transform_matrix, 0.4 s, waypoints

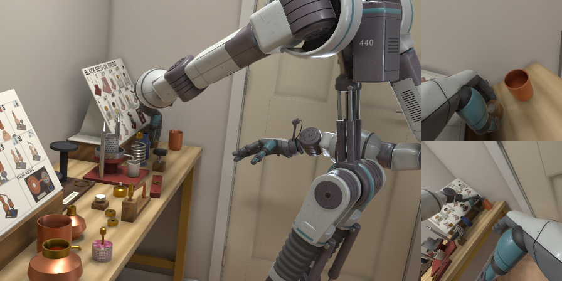R 390 -166 68, 37 83 -42, 87 -46 -16, 119, tips 21 -14 152, 30 130 154, 6 130 154. L 849 -142 29, 0 0 -100, -57 82 0, 44, tips 22 -25 153, 34 -89 155, 9 -89 155. Base. Camera -663 1419 634, 59 -76 -26, -77 -63 11
right matrix: 0.323 0.872 0.367 0.390 0.308 -0.463 0.831 -0.166 0.895 -0.156 -0.418 0.068; gripper: 0.119; thumb: 0.021 -0.014 0.152; index: 0.030 0.130 0.154; middle: 0.006 0.130 0.154
left matrix: -0.822 -0.569 0.000 0.849 -0.569 0.822 0.000 -0.142 0.000 0.000 -1.000 0.029; gripper: 0.044; thumb: 0.022 -0.025 0.153; index: 0.034 -0.089 0.155; middle: 0.009 -0.089 0.155
base: 0.000 0.000 0.000

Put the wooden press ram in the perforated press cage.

right middle: 0.006 0.130 0.155
left matrix: -0.822 -0.569 -0.001 0.849 -0.569 0.822 0.000 -0.142 0.000 0.000 -1.000 0.029; gripper: 0.027; thumb: 0.022 -0.036 0.151; index: 0.033 -0.084 0.154; middle: 0.009 -0.084 0.153
